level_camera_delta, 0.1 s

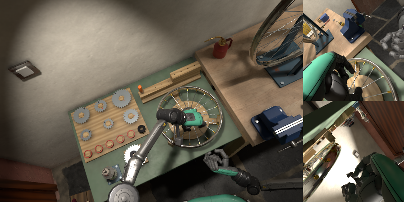R 157 1044 199, -30 -20 93, -95 0 -31, 6, tips 18 32 106, 18 62 108, 7 44 74, -10 40 66, -21 39 59. L 79 991 286, 4 100 -3, -97 3 -22, 20, tips 18 -23 116, 16 -74 121, 6 -44 89, -10 -40 66, -22 -39 59. Base. Camera 1181, -10 91 39, 99 11 0

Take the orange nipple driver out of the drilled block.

R500500500500500500501t500500500i500500500m500500500r500500500l501500500 L500500500500500500571t499534507i506470504m499445537r500500500l500500500 B500500500
